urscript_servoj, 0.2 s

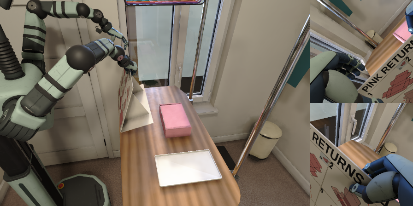R joints 131 2 62 84 39 -14 13, 537 121 1179, -15 48 -87, 99 6 -14, 0, tips 14 34 104, 19 46 105, 4 42 105, -11 38 101. L joints 167 32 24 98 38 -31 -37, 527 262 1272, 0 -1 -100, -98 18 0, 57, tips 13 -4 105, 18 -74 105, 3 -74 105, -10 -75 102. Torso joints 808. Base. Camera 314 -785 1661, 31 73 -60, 92 -39 1
servoj([2.2840, 0.0403, 1.0870, 1.4649, 0.6733, -0.2479, 0.2333]) # right
rq_move(255) # right
set_thumb([0.014, 0.034, 0.104]) # right
set_index([0.019, 0.046, 0.105]) # right
set_middle([0.004, 0.042, 0.105]) # right
set_ring([-0.011, 0.038, 0.101]) # right
servoj([2.9088, 0.5545, 0.4170, 1.7099, 0.6607, -0.5336, -0.6474]) # left
rq_move(74) # left
set_thumb([0.013, -0.004, 0.105]) # left
set_index([0.018, -0.074, 0.105]) # left
set_middle([0.003, -0.074, 0.105]) # left
set_ring([-0.010, -0.075, 0.102]) # left
set_torso([0.808])
set_base([0.000, 0.000, 0.0000])

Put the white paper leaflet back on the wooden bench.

servoj([2.2493, -0.0310, 1.0781, 1.3807, 0.6540, -0.2536, 0.2234]) # right
set_thumb([0.011, 0.060, 0.090]) # right
set_index([0.017, 0.034, 0.099]) # right
set_middle([0.004, 0.031, 0.099]) # right
set_ring([-0.010, 0.036, 0.100]) # right
servoj([2.9097, 0.5545, 0.4176, 1.7114, 0.6610, -0.5333, -0.6463]) # left
rq_move(73) # left
set_base([0.000, 0.000, 0.0001])
